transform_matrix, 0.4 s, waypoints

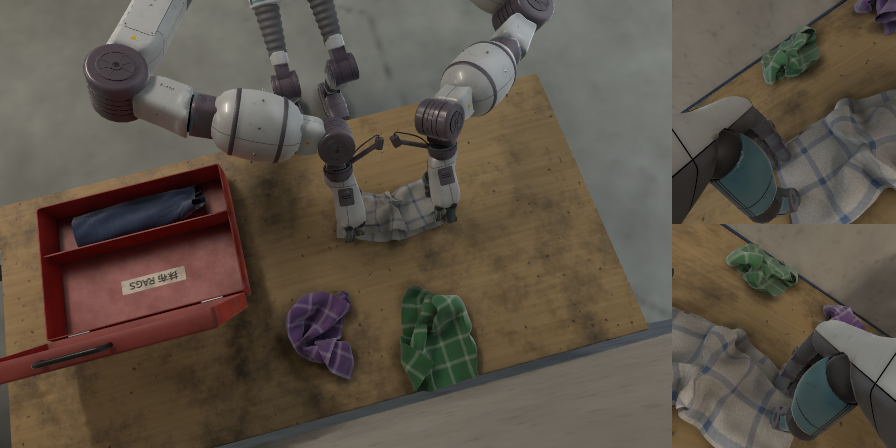R 804 -75 822, -2 0 -100, 98 -18 -2, 23, tips 22 36 153, 30 80 155, 6 79 154. L 825 134 822, -2 0 -100, -100 -1 2, 37, tips 21 -30 153, 29 -87 154, 6 -86 154. Base. Camera 1165 -187 2020, -29 6 -96, 30 95 -4
right matrix: 0.176 0.984 -0.023 0.804 0.984 -0.176 -0.003 -0.075 -0.007 -0.022 -1.000 0.822; gripper: 0.023; thumb: 0.022 0.036 0.153; index: 0.030 0.080 0.155; middle: 0.006 0.079 0.154
left matrix: 0.006 -1.000 -0.022 0.825 -1.000 -0.006 0.001 0.134 -0.001 0.022 -1.000 0.822; gripper: 0.037; thumb: 0.021 -0.030 0.153; index: 0.029 -0.087 0.154; middle: 0.006 -0.086 0.154
base: 0.000 0.000 0.000

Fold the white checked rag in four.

right matrix: 0.176 0.984 -0.030 0.799 0.984 -0.176 -0.002 -0.073 -0.008 -0.029 -1.000 0.818; gripper: 0.008; thumb: 0.022 0.042 0.153; index: 0.030 0.071 0.155; middle: 0.006 0.071 0.154
left matrix: 0.006 -0.999 -0.032 0.821 -1.000 -0.007 0.002 0.135 -0.002 0.032 -0.999 0.818; gripper: 0.036; thumb: 0.021 -0.029 0.153; index: 0.029 -0.086 0.154; middle: 0.006 -0.085 0.154
